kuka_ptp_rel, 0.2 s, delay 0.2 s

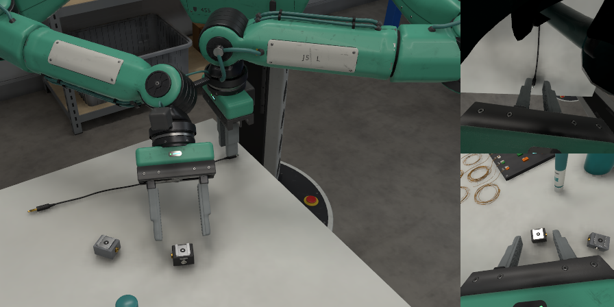R joints 76 21 -89 98 -149 62 -112, 693 38 42, 71 29 -64, 37 -93 0, 56. L joints 82 27 -89 115 83 -92 35, 463 52 30, -3 3 -100, -80 -60 1, 20. Torso joints 583. Camera 1177 214 583, -77 -17 -62, -22 97 1

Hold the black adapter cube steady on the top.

R: PTP_REL {A1 -0.13, A2 -0.09, A3 -0.07, A4 -0.29, A5 -0.13, A6 -0.23, A7 -0.03}
L: PTP_REL {A1 -0.13, A2 0.15, A3 -0.09, A4 -0.05, A5 -0.17, A6 0.11, A7 -0.20}
